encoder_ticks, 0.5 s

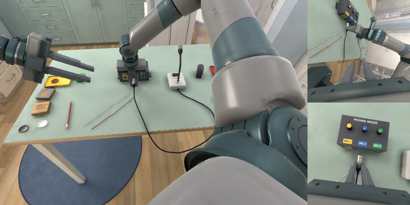R joints -63 135 30 100 87 -47 91, 641 -433 840, 19 -15 -97, -63 -77 0, 18. L joints 93 10 -92 74 -34 62 33, 567 -200 1072, -43 -73 -53, -6 -57 82, 30. Torso joints 674. Camera 113 -58 1397, 48 -47 -74, -70 -71 0
1333,3587,2389,3185,3039,1511,3082,18,3111,2157,1003,2888,1667,2752,2422,30,674

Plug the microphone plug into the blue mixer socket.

1318,3618,2391,3140,3076,1478,3046,0,3110,2157,1003,2888,1667,2753,2422,30,674
